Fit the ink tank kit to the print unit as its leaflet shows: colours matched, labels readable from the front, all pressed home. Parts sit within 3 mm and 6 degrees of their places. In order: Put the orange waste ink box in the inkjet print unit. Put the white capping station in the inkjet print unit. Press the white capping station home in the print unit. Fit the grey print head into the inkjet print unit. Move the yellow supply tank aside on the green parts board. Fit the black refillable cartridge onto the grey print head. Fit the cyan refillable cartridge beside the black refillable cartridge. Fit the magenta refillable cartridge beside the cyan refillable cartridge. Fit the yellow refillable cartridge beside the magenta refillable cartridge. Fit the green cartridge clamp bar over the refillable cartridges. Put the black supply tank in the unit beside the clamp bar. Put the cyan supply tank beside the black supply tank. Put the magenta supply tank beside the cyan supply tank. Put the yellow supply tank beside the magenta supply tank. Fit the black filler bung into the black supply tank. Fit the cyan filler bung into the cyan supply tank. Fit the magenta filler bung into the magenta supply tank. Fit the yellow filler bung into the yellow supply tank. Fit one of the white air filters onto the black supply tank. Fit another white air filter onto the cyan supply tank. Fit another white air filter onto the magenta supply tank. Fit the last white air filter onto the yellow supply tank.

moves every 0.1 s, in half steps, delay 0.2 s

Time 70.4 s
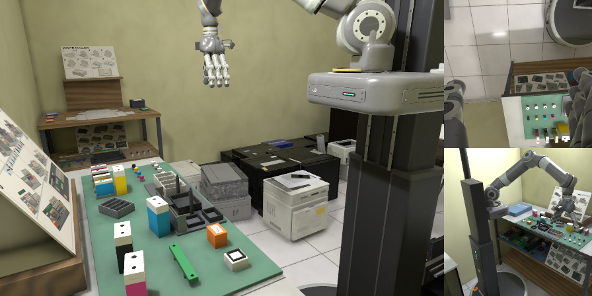C516 R491519564500600500533500406152t500408676i530590678m500590678r470590678e515425471

hold
Ri500503499r500503499
Ri500513494r500513494
Ri500520490r500520490
Ri500527483r500527483
Ri500521485r500521485
Ri500514489r500514489
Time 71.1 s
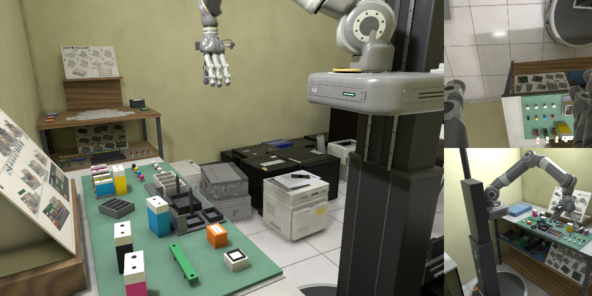C516 R491519564500600500533500406152t500408676i530606671m500590678r470606671e515425471

Ri500507494r500507494
hold
hold
R500504500
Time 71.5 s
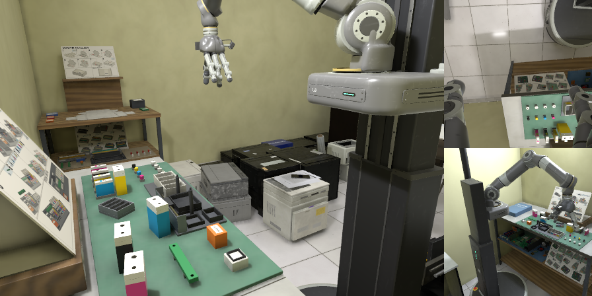C516 R491519564500600500533500406152t500407676i530624657m500590678r470624657e515425471

R500514500e500516500
R500530500e500530500
R500542500e500540500
R500550500e498544501
R500550500e498544501
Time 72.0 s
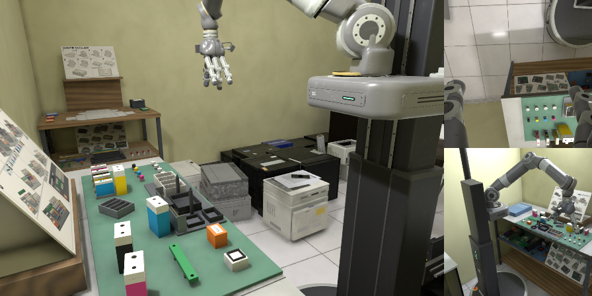C516 R491524564500600500533500406152t500407676i530625657m500590678r470625657e515431472

R500542500e499540498
R502536499e499538498
R501536497e499538498
R500536500e502538499
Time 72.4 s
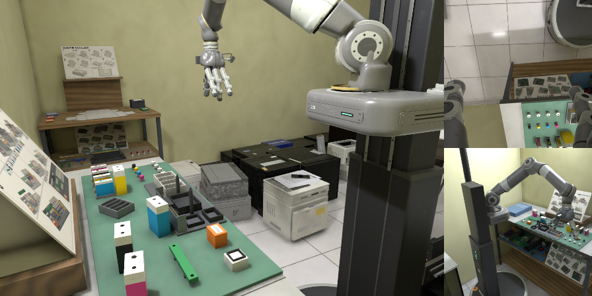C516 R491534564500600500533500406152t500407676i530625657m500590678r470625657e514440472

R500538500e502540499
R500540500e500542500
R500540500e500540500
R500534500e502536499
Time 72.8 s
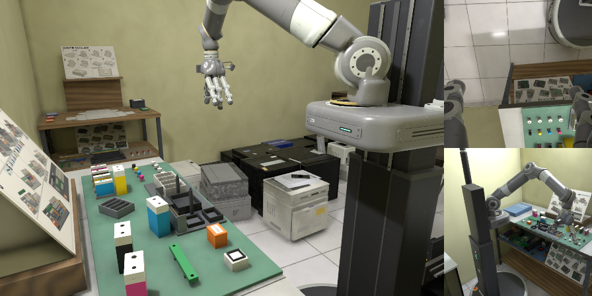C516 R491543564500600500533500406152t500407676i530625657m500590678r470625657e514449471

R500520500e504528499
hold
hold
hold
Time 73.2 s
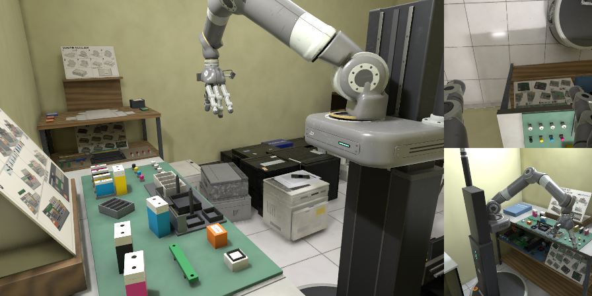C516 R491549564500600500533500406152t500407676i530625657m500590678r470625657e515455471

hold
hold
R502496487500496500500t500507500m500494500
R501492472500492500500t500512500m500488500
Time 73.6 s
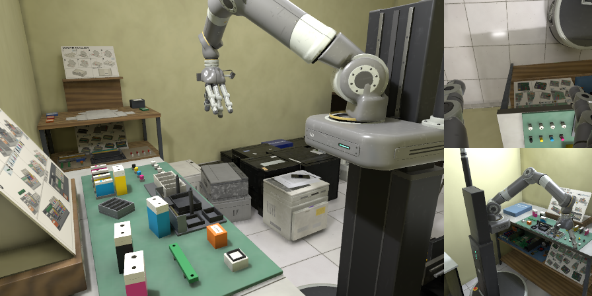C516 R491549564500600500533500406152t500407676i530625657m500590678r470625657e515455471

R501492455500488500500t500511500m500489500
R501494442500484500500t500509499m500490499
R503496429499480498500t500507499m500490499
R504496418499476498500t500507500m500489500
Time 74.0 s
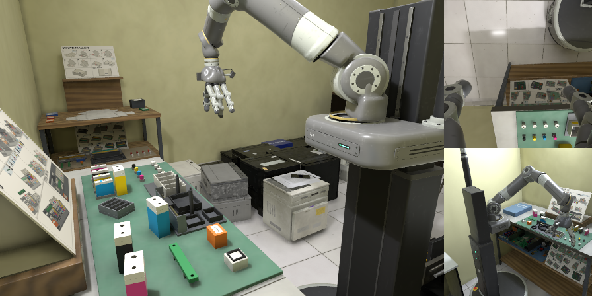C516 R491547557500600500540500408135t500419676i530625657m500578679r470625657e517449464

R502496413497476499500t500507500m500488500
R502496413497476499500t500507500m500488500
R502498415499476498500t500507500m500488500
R502500415499476498500t500508499m500488500
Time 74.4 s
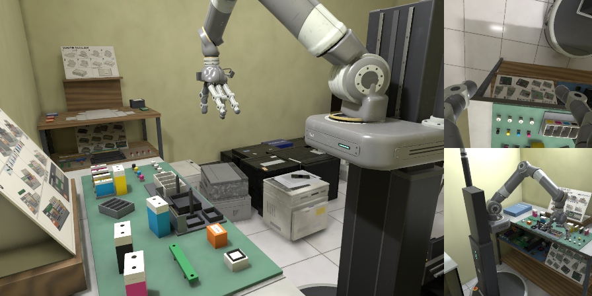C516 R492547541500600500554500416116t500426676i530625657m500566678r470625657e522443454

R502500413497476499500t500508499m500488500e546466456
R502500413497476499500t500509500m500488500
R504500414499476498500t500509500m500488500
R504502414499476498500t500510500m500488500
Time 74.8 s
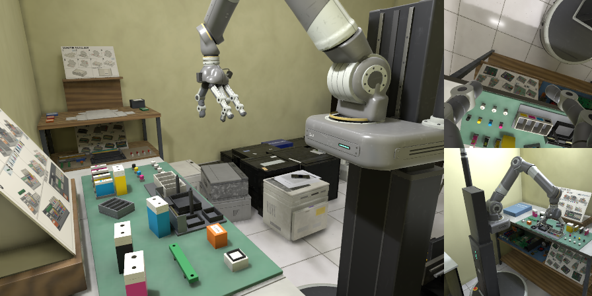C516 R492547519500600500570500429090t500436676i530625657m500549678r470625657e534433439

R502502413497476499500t500510500m500488500
R502502415497476499500t500510500m500495500
R502502415499474498500t500512500m500495500
R502502413499476498500t500512500m500496500e549480483
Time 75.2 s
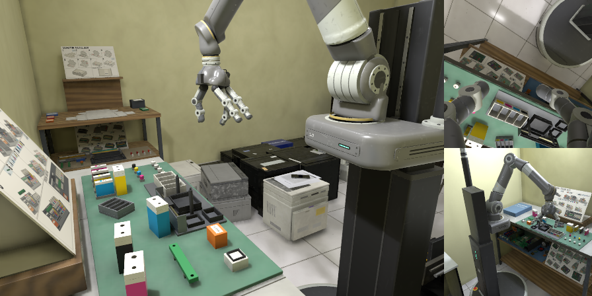C516 R493547500501600500582499443065t500447676i530625657m500535678r470625657e546428431

R502502413499476498500t500512500e549482487
R502504415497476499500t500512500e545486489
R502504415497476499500t500504499i500499501m500493498r500499501e542488492
R504504414499476498500t500513497i500494505m500478493r500494505e540488494
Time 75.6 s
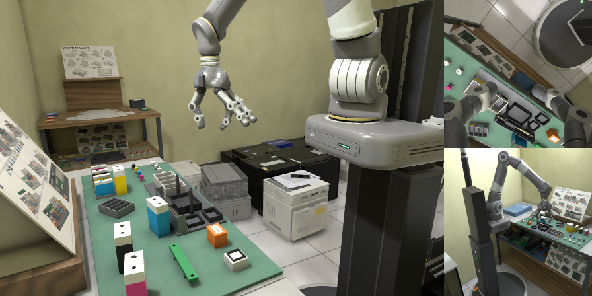C516 R493547483501600500591499458050t500458676i530625657m500531678r470625657e554424428

R504504414499476498500t500502500i500501500m500498500r500501500
R502504415497476499500t500502501m500508503
R502504413497474499500
R503506412499474498500i500501499m500507501r500501499
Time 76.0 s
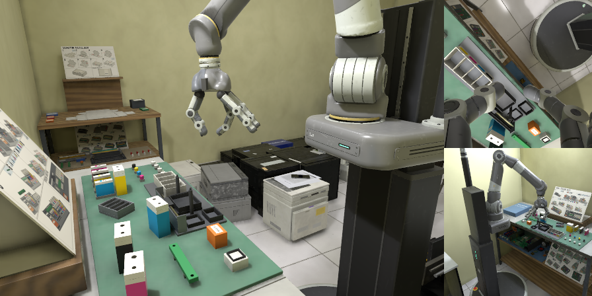C516 R494548461502600500598498478029t500468675i530623659m500521676r470623659e565421426

R504506414499476498500
R502506415498476501500
R502506415498476501500
R502508415499476498500
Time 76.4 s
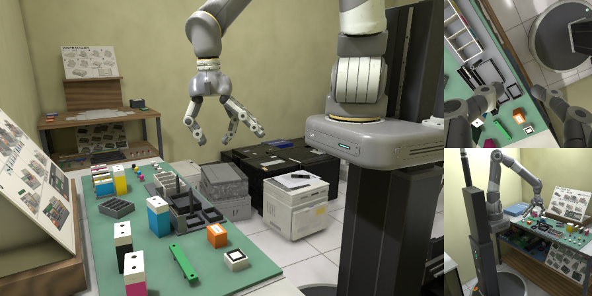C516 R495549444503600501600497495040t500467676i530624657m500530678r470624657e569421424

R502510413499476498500
R502510413497476499500
R503510416498476501500
R503512416498476501500
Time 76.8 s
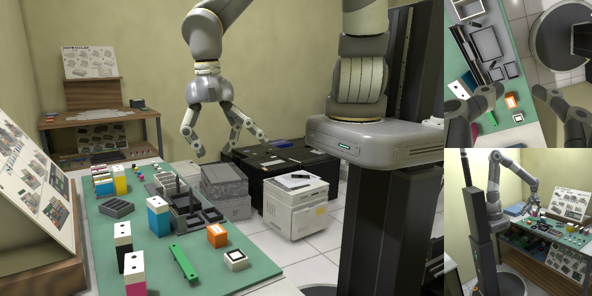C516 R495551425504600501599496514040t500467676i530624657m500531678r470624657e571422419

R503516416500476500500
R502518421499478498500
R504520437497482499500
R501518453498486501500
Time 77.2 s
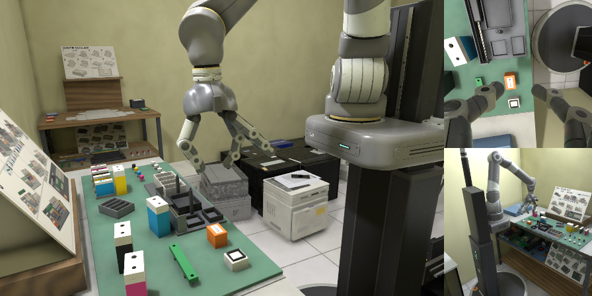C516 R495554406504600502595496532040t500467676i530624657m500531678r470624657e571425411

R500516470498490501500
R499516485
R501510496
hold
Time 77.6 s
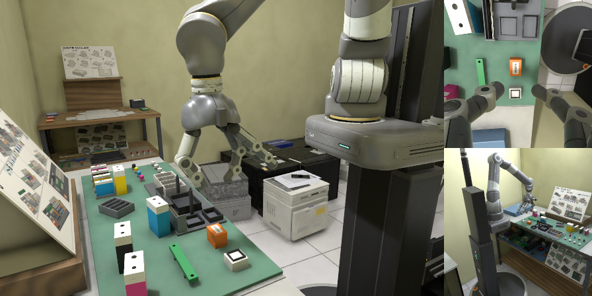C516 R496559394504600502590495543040t500467676i530624657m500531678r470624657e569428404

hold
hold
R499518503500498500500
R499538503500496500500
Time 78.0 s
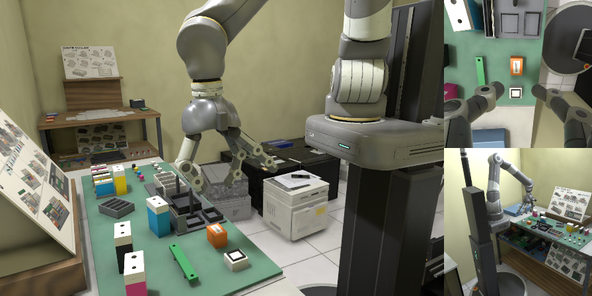C516 R496560394504600502590496543040t500467676i530624657m500531678r470624657e569428404

R498568501
R499586503
R499574503
R501546502
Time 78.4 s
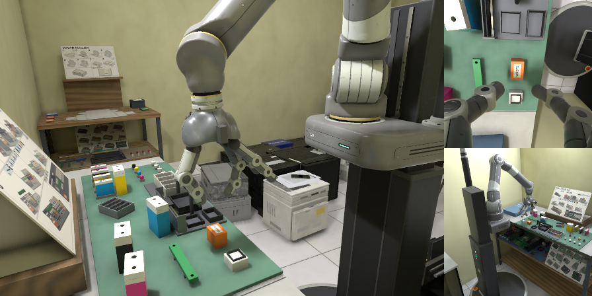C516 R496568394504600502589495545040t500467676i530625657m500531678r470624657e565432400

R503520501
hold
R500500500
hold
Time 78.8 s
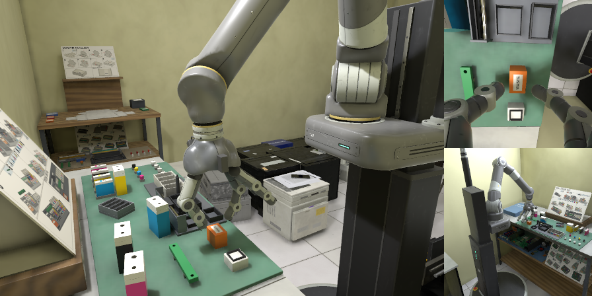C516 R496580395504600502589495545040t500467676i530624657m500531678r470624657e559437394

R500502500
R501512502
R501526502
R498532501
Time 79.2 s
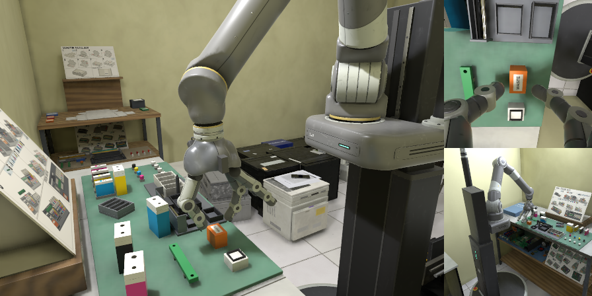C516 R496581395504600502589496545040t500467676i530624657m500531678r470624657e558438394

R500528500
R500518500
R501512502
hold
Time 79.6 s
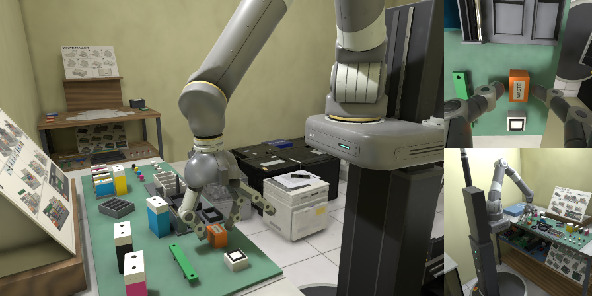C516 R496587395504600502589495545040t500467676i530624657m500531678r470624657e556441392

hold
hold
Rt500505500m500495500
hold
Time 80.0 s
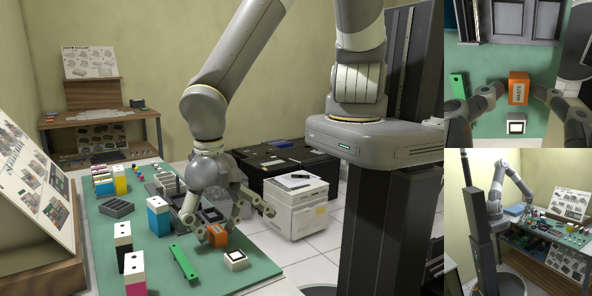C516 R496588395504600502589496545040t500467676i530624657m500531678r470624657e555441392

Rt500505500m500495500
Rt500505500m500495500
Rt500505500m500495500
Rt500505500m500495500
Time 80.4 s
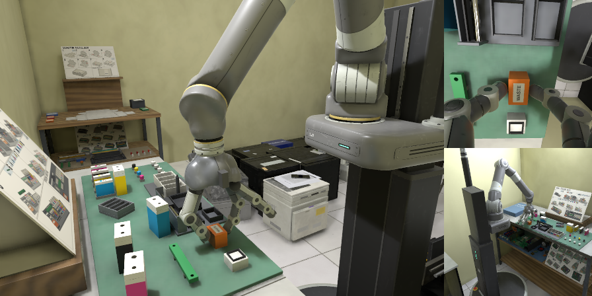C516 R496588395504600502589496545030t500472676i530624657m500526678r470624657e555441392

Rt500506498i500499501m500490497r500499501
Rt500519492i500494505m500471487r500494505
Rt500530485i500493506m500455475r500493506
Rt500533483i500492506m500452471r500492506
R499490503t500533484i500492506m500451471r500492506
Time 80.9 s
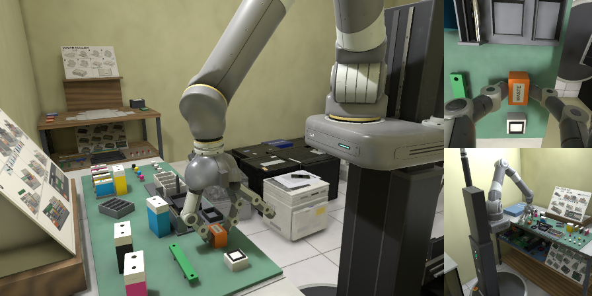C516 R496588395504600502589496545024t500476676i530621660m500523678r470621660e555441392

R499472509i500492506r500492506
R497458533t500532485i500492505r500492505
R491452571i500492505r500492505
R487464596i500492505r500492505
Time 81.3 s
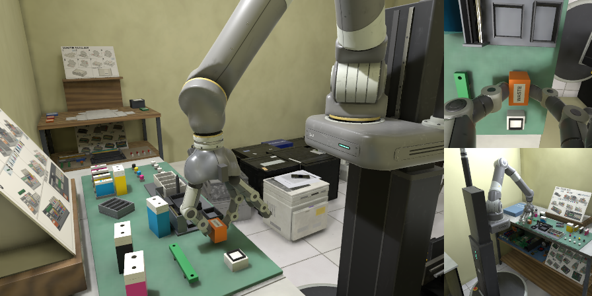C516 R495584396504600502589496545023t500477675i530612667m500523678r470612667e556440393

R487486602i500492505r500492505e475482549
R490506582i500492504r500492504e469494534
R493518547i500493504r500493504e473506514
R498518520i500494503r500494503
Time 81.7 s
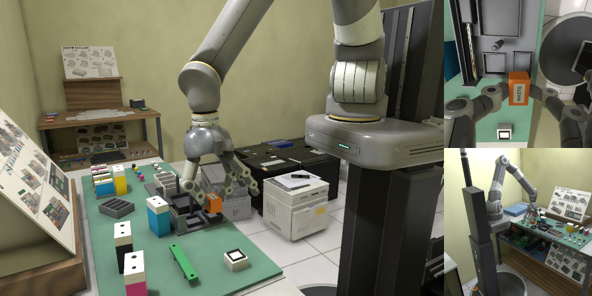C516 R493578417504600501589496545023t500477675i530602673m500523678r470602673e554434404

R500508506
hold
hold
hold
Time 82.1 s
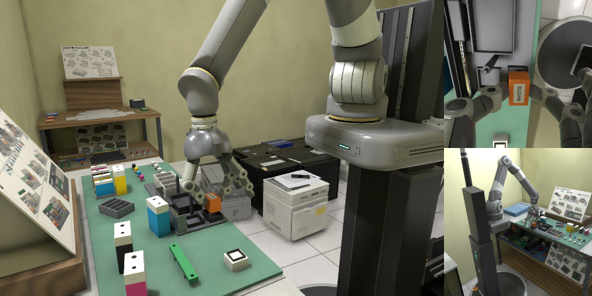C516 R492581421504600502589496545023t500477675i530595676m500523678r470595676e550435406

R499506498504500499500
R499512496505500496500
R499512496
R497508499
R500506500
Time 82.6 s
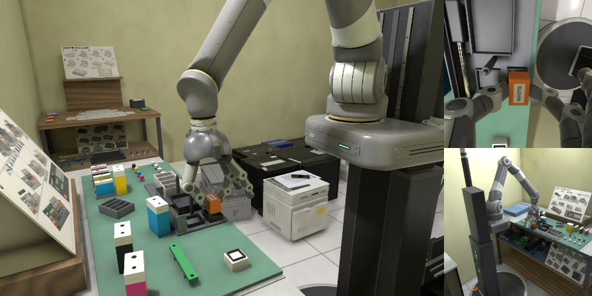C516 R492582420506600504589493545023t500477675i530595676m500523678r470595676e549437403

R500508500
R500510500
R500510500
hold
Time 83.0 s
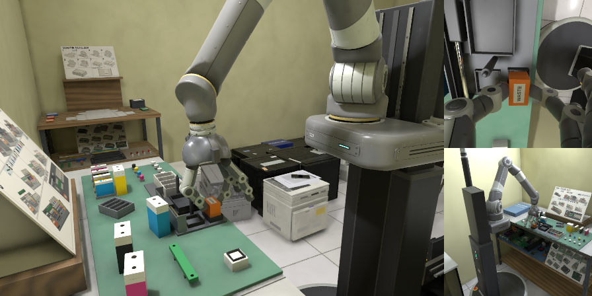C516 R492584421506600504589493545023t500477675i530595676m500523678r470595676e548438403

hold
hold
R500502500
R500506500
R500510500
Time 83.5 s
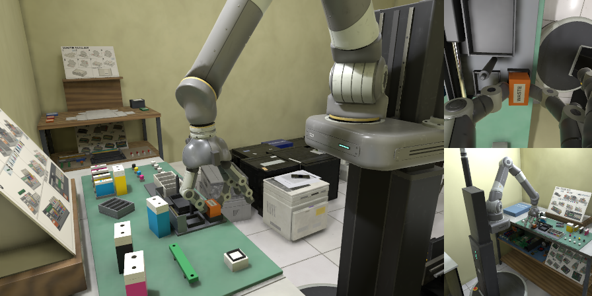C516 R492585421506600504589493545023t500477675i530595676m500523678r470595676e547438402

R500510500
R500510500
R500514500
R500518500
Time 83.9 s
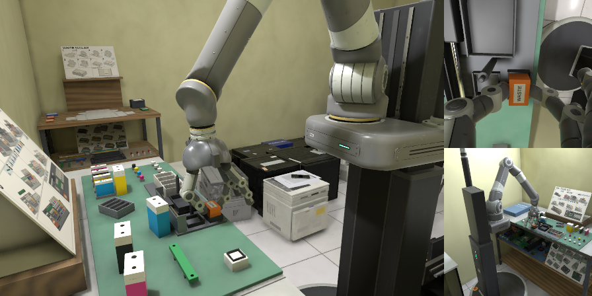C516 R492586421506600504589493545022t500477675i530595676m500523677r470595676e546439402

R500520500
R500520500
R500518500
R501512502
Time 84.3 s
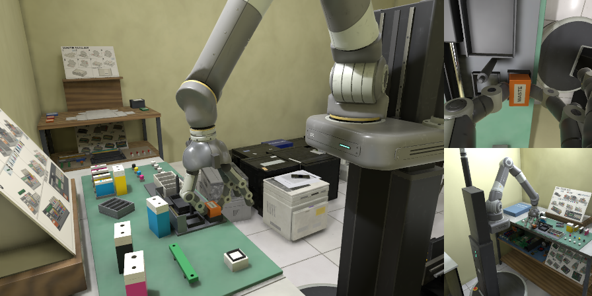C516 R492587420505600504589493545022t500478674i530595676m500524677r470595676e545439402

R503504501
R503498501
R500494500
R500492500
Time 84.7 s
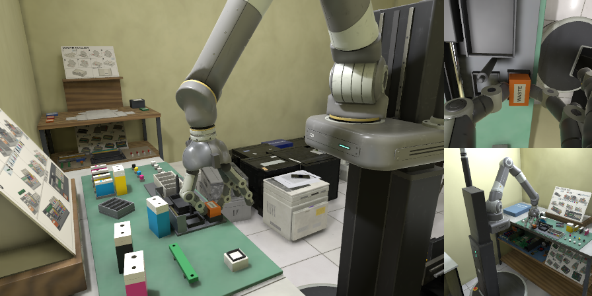C516 R492587421506600504589493545022t500478675i530595676m500523677r470595676e546439402

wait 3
Rt500517493m500473489
Rt500500499m500499500
Rt500499500m500501500
Rt500498500m500502500
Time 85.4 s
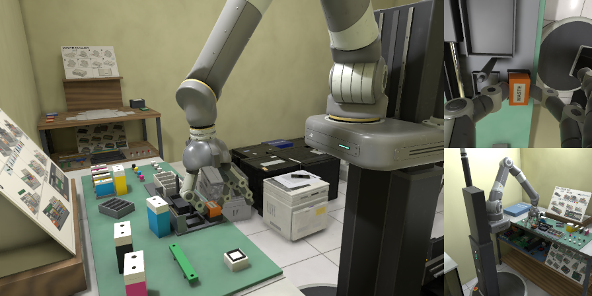C516 R492586421506600504589493545024t500477675i530595676m500524678r470595676e546439402

Rt500497500m500502499
Rm500502499
Rt500498500
Rt500498500i500504498r500504498
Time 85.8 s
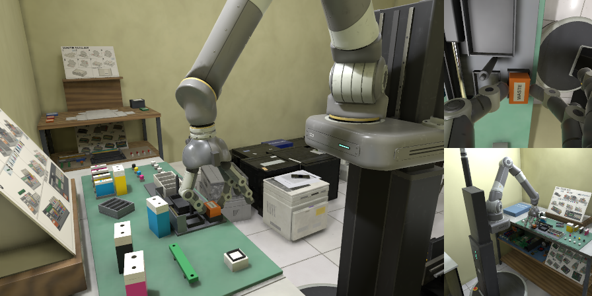C516 R492585420506600504589493545031t500473675i530595676m500527678r470595676e547438402

R501498502t500498500i500516491r500516491
R501490502t500498500i500520488r500520488
R500480500i500516490r500516490
R499472498t500498501i500514490m500501501r500514490
R500474500i500510492r500510492
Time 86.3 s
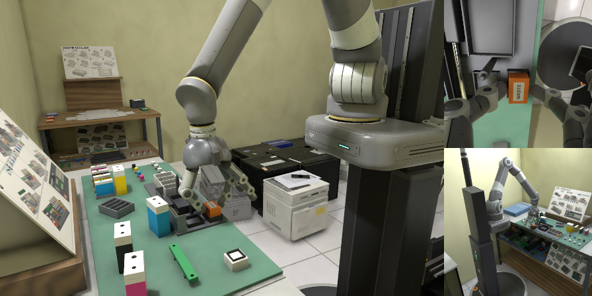C516 R492584421506600504589493545034t500471675i530608669m500528677r470608669e547438402

R500482500i500507494r500507494
R500490500i500504496r500504496
hold
hold
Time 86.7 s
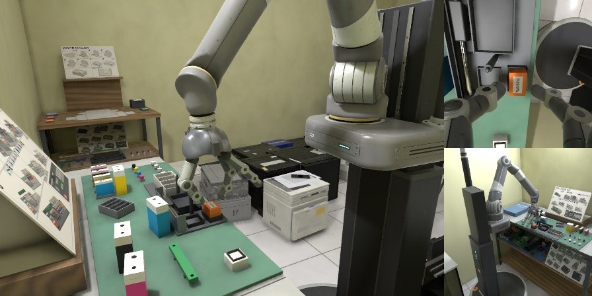C516 R492579421506600504589493545037t500469676i530622659m500529678r470622659e551435404

hold
R507492483500482500500t500496500m500504500
R514482461500460500500
R523484439500440500500
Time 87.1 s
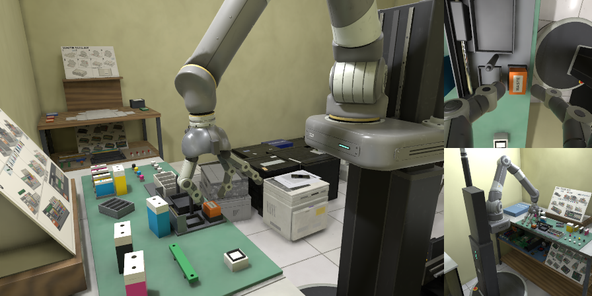C516 R492579420506600504588493546037t500469676i530624657m500529678r470624657e551435404

R529492424498424501500
R529496418498416501500
R531500417498414501500
R531504417498414501500
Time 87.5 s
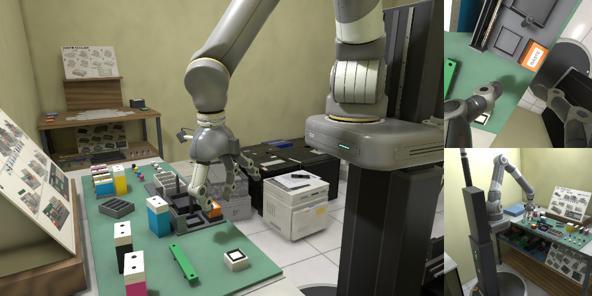C516 R498576404502600506548494588044t500465676i530624657m500533678r470624657e559431406

R531508417497416499500
R529512420497418499500
R528518427497424499500
R520524447497444499500
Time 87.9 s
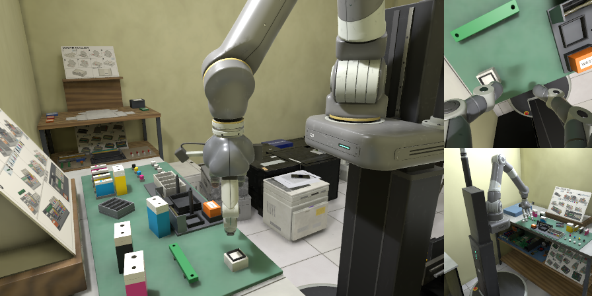C516 R504577387499600505491495599045t500465676i530624657m500533678r470624657e562430405

R512524468497466499500
R504514486497486499500
hold
hold
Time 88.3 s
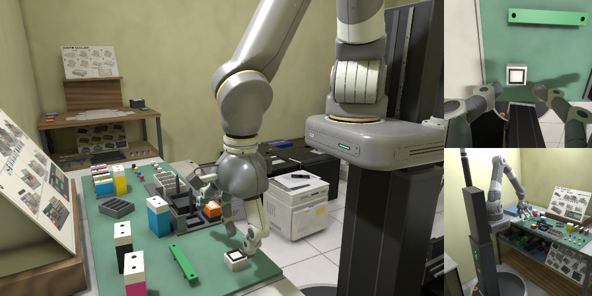C516 R508582377498600504454496589045t500465676i530624657m500533678r470624657e560433401

hold
R501514502
R503528503500500500500
R501532502
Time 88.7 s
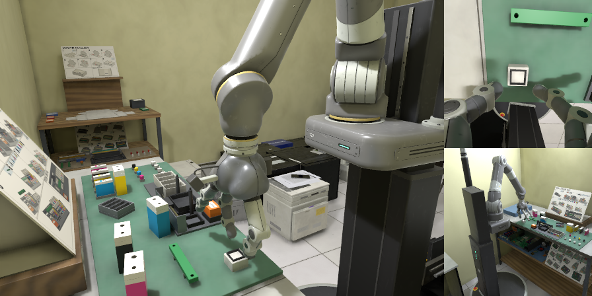C516 R508582377498600503455496589045t500465676i530624657m500533678r470624657e560433402

R501528502
R500518500
R500510500
R500504500
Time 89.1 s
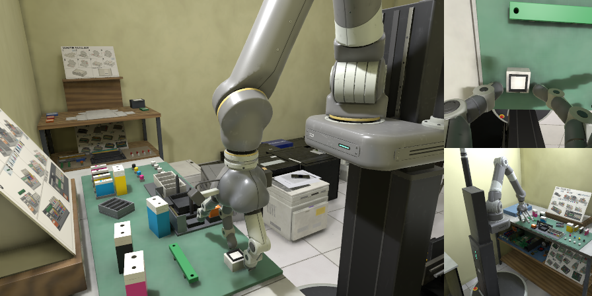C516 R508589377499600504455496589045t500465676i530624657m500533678r470624657e557436399

hold
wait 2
Rt500506500m500494500
hold
Rt500506500m500494500
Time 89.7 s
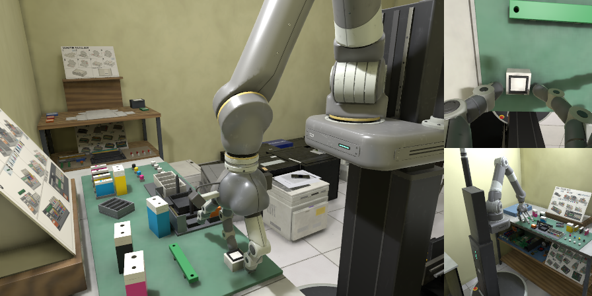C516 R508590377498600503455496589044t500465676i530624657m500533678r470624657e556437398

Rt500506500m500494500
Rt500501499m500498499
Rt500513496i500498502m500480493r500498502
Rt500525490i500495504m500462482r500495504
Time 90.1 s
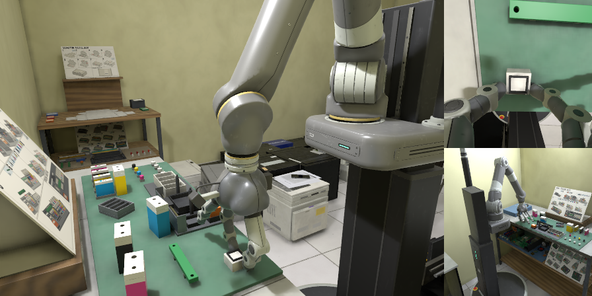C516 R508590377498600503455496589033t500471676i530624657m500527679r470624657e556437398

Rt500535484i500493506m500450472r500493506
R499490503500498500500i500492506m500452473r500492506
R499470503500494500500t500534484i500492506m500451472r500492506
R493450509500476500500i500492506r500492506
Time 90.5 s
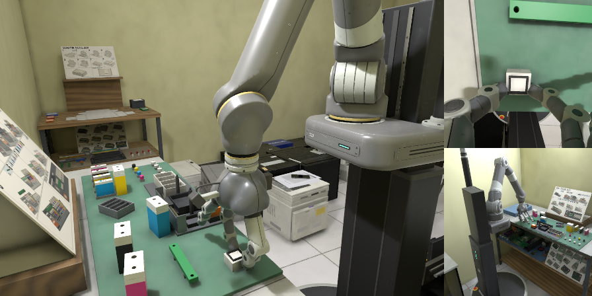C516 R508590377498600503455496589029t500473675i530620660m500525678r470620660e556437398

R483438523500446500500i500492505r500492505
R473440533500424500500i500492505r500492505
R470452536500412500500i500492505r500492505
R471466538502410499500i500492504r500492504
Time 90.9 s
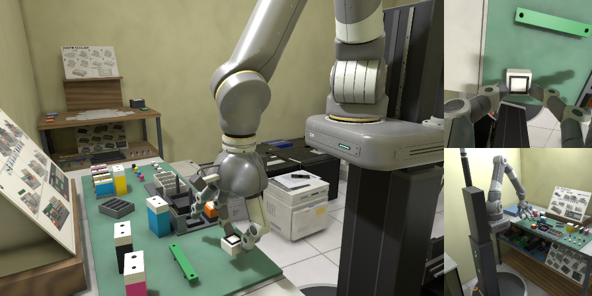C516 R506580380497600503436496577029t500473675i530610668m500525678r470610668e559431406

R473474537502412499500i500492504r500492504
R472480535500414500500i500493504r500493504
R472484535500418500500
R473486533502420499500i500496502r500496502
